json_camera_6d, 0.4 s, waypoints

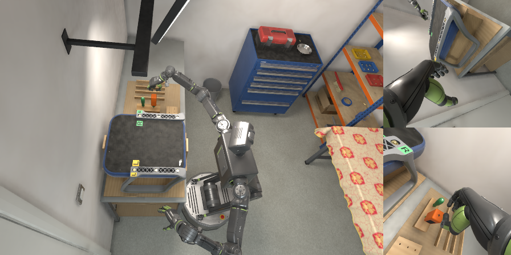R -278 -274 1832, -13 53 84, -99 -2 -14, 9, tips 17 30 107, 17 64 108, 6 43 74, -10 40 66, -21 39 60. L -146 497 1309, -68 46 57, 14 84 -52, 73, tips 15 -3 125, 21 -91 126, 4 -91 125, -13 -91 122, -27 -92 108. Base. Camera 2486, 13 -52 -84
{"right": {"position": [-0.278, -0.274, 1.832], "rotation": [0.054, 0.847, -0.529, -0.990, -0.022, -0.136], "gripper": 0.009, "thumb": [0.017, 0.030, 0.107], "index": [0.017, 0.064, 0.108], "middle": [0.006, 0.043, 0.074], "ring": [-0.010, 0.040, 0.066], "little": [-0.021, 0.039, 0.060]}, "left": {"position": [-0.146, 0.497, 1.309], "rotation": [0.722, 0.274, 0.635, 0.135, 0.844, -0.518], "gripper": 0.073, "thumb": [0.015, -0.003, 0.125], "index": [0.021, -0.091, 0.126], "middle": [0.004, -0.091, 0.125], "ring": [-0.013, -0.091, 0.122], "little": [-0.027, -0.092, 0.108]}, "base": [0.000, 0.000, 0.000]}

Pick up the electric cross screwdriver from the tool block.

{"right": {"position": [-0.287, -0.260, 1.870], "rotation": [0.047, 0.853, -0.519, -0.990, -0.029, -0.137], "gripper": 0.009, "thumb": [0.017, 0.030, 0.107], "index": [0.017, 0.064, 0.108], "middle": [0.006, 0.044, 0.074], "ring": [-0.010, 0.040, 0.065], "little": [-0.021, 0.039, 0.060]}, "left": {"position": [-0.146, 0.497, 1.309], "rotation": [0.722, 0.274, 0.635, 0.136, 0.845, -0.518], "gripper": 0.073, "thumb": [0.015, -0.002, 0.125], "index": [0.021, -0.091, 0.126], "middle": [0.004, -0.091, 0.125], "ring": [-0.013, -0.091, 0.121], "little": [-0.027, -0.092, 0.108]}, "base": [0.000, 0.000, 0.000]}
